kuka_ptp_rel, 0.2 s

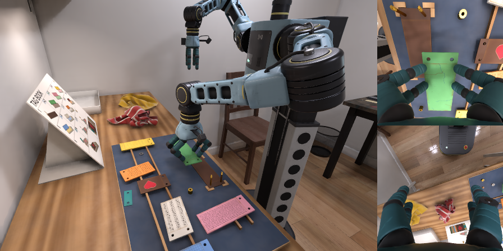R joints -14 136 29 129 -50 69 140, 354 -210 294, 0 0 -100, 0 100 0, 112, tips 19 -66 131, 19 66 131, -19 66 131, -19 -66 131. L joints 73 65 -95 117 -107 75 74, 402 253 61, 1 0 -100, 94 35 1, 42, tips 19 29 113, 19 -29 114, -19 -29 114, -19 29 113. Torso joints 724. Base. Camera 454 801 440, -8 -90 -43, -100 8 2

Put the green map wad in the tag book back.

R: PTP_REL {A1 -0.19, A2 0.04, A3 -0.02, A4 -0.20, A5 -0.03, A6 -0.02, A7 -0.13}
L: PTP_REL {A1 -1.79, A2 6.94, A3 -0.85, A4 6.28, A5 -2.44, A6 -1.47, A7 -0.09}
L: GRIP(27.3)
